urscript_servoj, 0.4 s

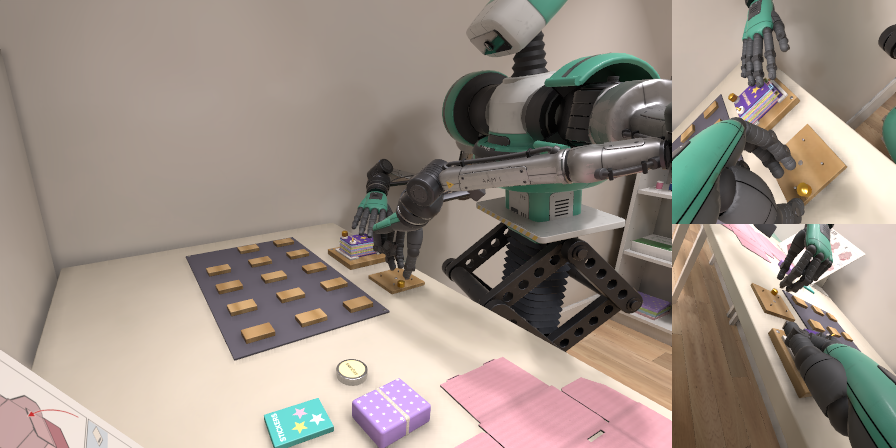R joints -13 34 3 132 75 -69 -52, 338 -134 1, 10 27 -96, 32 90 29, 28, tips 55 104 74, 26 140 101, 4 154 102, -18 145 97, -40 124 84. L joints 101 75 -110 131 99 -42 -34, 357 137 45, 0 -2 -100, -18 98 -2, 28, tips 15 -26 124, 24 -68 125, 6 -68 125, -10 -40 66, -22 -39 60. Torso joints 220. Base. Camera 578 820 362, -13 -94 -31, -99 14 -1
servoj([-0.2243, 0.5985, 0.0479, 2.3024, 1.3055, -1.2100, -0.9063]) # right
rq_move(180) # right
set_thumb([0.055, 0.104, 0.074]) # right
set_index([0.026, 0.140, 0.101]) # right
set_middle([0.004, 0.154, 0.102]) # right
set_ring([-0.018, 0.145, 0.097]) # right
set_little([-0.040, 0.124, 0.084]) # right
servoj([1.7587, 1.3113, -1.9280, 2.2784, 1.7358, -0.7260, -0.5968]) # left
rq_move(181) # left
set_thumb([0.015, -0.026, 0.124]) # left
set_index([0.024, -0.068, 0.125]) # left
set_middle([0.006, -0.068, 0.125]) # left
set_ring([-0.010, -0.040, 0.066]) # left
set_little([-0.022, -0.039, 0.060]) # left
set_torso([0.220])
set_base([0.000, 0.000, 0.0000])

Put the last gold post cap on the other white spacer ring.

servoj([-0.2021, 0.6138, 0.0223, 2.2998, 1.2668, -1.2310, -0.8679]) # right
rq_move(221) # right
set_thumb([0.055, 0.104, 0.075]) # right
set_index([0.027, 0.143, 0.097]) # right
set_middle([0.004, 0.135, 0.120]) # right
set_ring([-0.018, 0.144, 0.099]) # right
servoj([1.7776, 1.2945, -2.0031, 2.2601, 1.7226, -0.6764, -0.6163]) # left
rq_move(222) # left
set_thumb([0.015, -0.034, 0.123]) # left
set_index([0.023, -0.064, 0.125]) # left
set_middle([0.006, -0.064, 0.124]) # left
set_little([-0.021, -0.039, 0.059]) # left
set_torso([0.218])
